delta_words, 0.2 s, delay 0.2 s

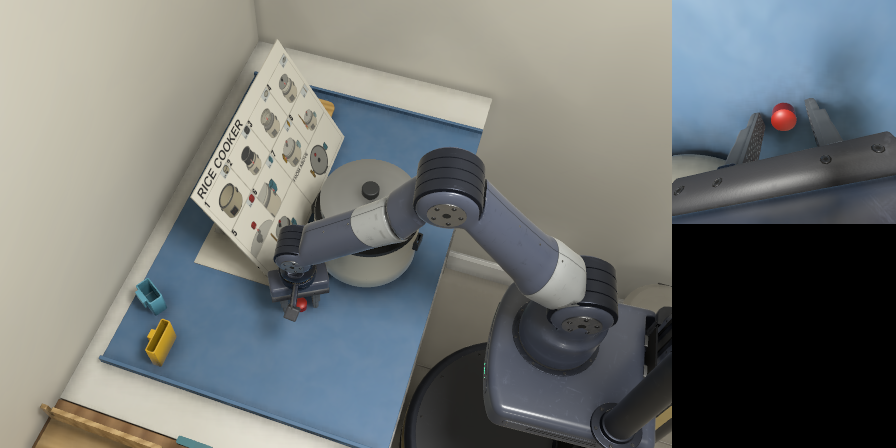R -69 1317 639, -1 100 1, -98 0 -19, 49. Base. Camera 2199, 0 85 53, 100 0 0

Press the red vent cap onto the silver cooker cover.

R away 2 tipaway 0 close 40 B500500500
